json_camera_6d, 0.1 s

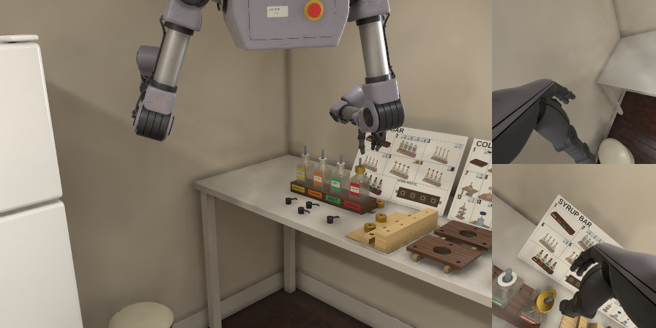R 446 -55 1763, 4 96 28, 76 -21 61, 56, tips 15 11 124, 24 82 125, 5 82 125, -11 40 66, -27 38 59. L -296 -171 1664, 4 96 29, 18 28 -94, 96, tips 15 12 123, 26 -105 124, 5 -106 125, -16 -106 122, -40 -102 103. Base. Camera 703, -4 -96 -29
{"right": {"position": [0.446, -0.055, 1.763], "rotation": [-0.644, -0.193, 0.740, 0.764, -0.213, 0.609], "gripper": 0.056, "thumb": [0.015, 0.011, 0.124], "index": [0.024, 0.082, 0.125], "middle": [0.005, 0.082, 0.125], "ring": [-0.011, 0.040, 0.066], "little": [-0.027, 0.038, 0.059]}, "left": {"position": [-0.296, -0.171, 1.664], "rotation": [0.984, -0.086, 0.158, 0.176, 0.278, -0.944], "gripper": 0.096, "thumb": [0.015, 0.012, 0.123], "index": [0.026, -0.105, 0.124], "middle": [0.005, -0.106, 0.125], "ring": [-0.016, -0.106, 0.122], "little": [-0.040, -0.102, 0.103]}, "base": [0.000, 0.000, 0.000]}

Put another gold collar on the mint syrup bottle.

{"right": {"position": [0.456, -0.047, 1.768], "rotation": [-0.892, -0.102, 0.441, 0.451, -0.271, 0.850], "gripper": 0.056, "thumb": [0.015, 0.012, 0.124], "index": [0.023, 0.082, 0.125], "middle": [0.005, 0.082, 0.125], "ring": [-0.012, 0.041, 0.066], "little": [-0.027, 0.038, 0.060]}, "left": {"position": [-0.296, -0.171, 1.665], "rotation": [0.984, -0.084, 0.159, 0.177, 0.279, -0.944], "gripper": 0.096, "thumb": [0.015, 0.012, 0.123], "index": [0.026, -0.105, 0.124], "middle": [0.005, -0.106, 0.125], "ring": [-0.016, -0.106, 0.122], "little": [-0.040, -0.102, 0.103]}, "base": [0.000, 0.000, 0.000]}
